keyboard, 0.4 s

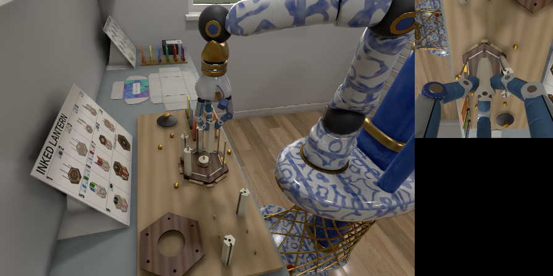R 22 376 518, 0 100 0, -95 0 30, 18, tips 0 -16 146, 16 9 146, -14 9 146. Base. Camera 639, 2 64 77, 100 -3 0

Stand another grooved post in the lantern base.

> f9 s1 x15
